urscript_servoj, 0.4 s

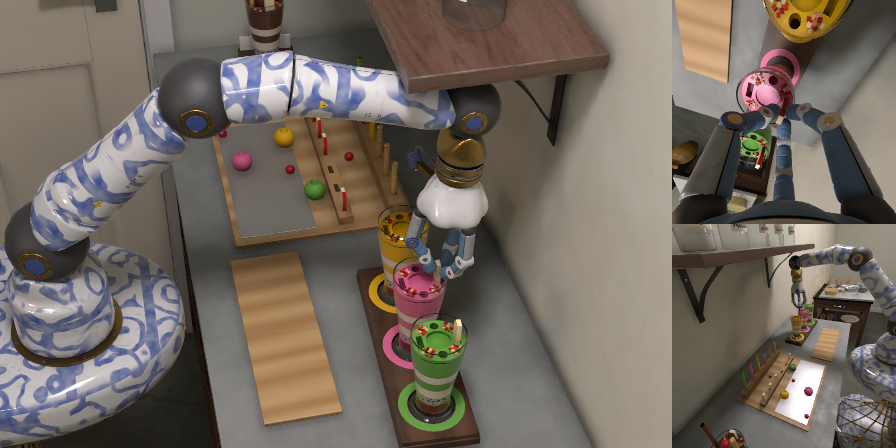R joints 19 36 9 63 -8 85 1, 575 -140 1025, -8 -3 -100, 98 -19 -8, 7, tips 0 -13 147, 9 4 147, -10 6 147. Torso joints 482. Base. Camera 205 -1151 2053, 16 73 -67, 98 -21 0
servoj([0.3329, 0.6324, 0.1626, 1.1076, -0.1413, 1.4865, 0.0109])
rq_move(242)
set_thumb([0.000, -0.013, 0.147])
set_index([0.009, 0.004, 0.147])
set_middle([-0.010, 0.006, 0.147])
set_torso([0.482])
set_base([0.000, 0.000, 0.0000])

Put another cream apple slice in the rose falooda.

servoj([0.3330, 0.6320, 0.1623, 1.1081, -0.1421, 1.4864, 0.0111])
rq_move(240)
set_thumb([0.000, -0.016, 0.146])
set_index([0.008, 0.004, 0.147])
set_middle([-0.010, 0.006, 0.146])
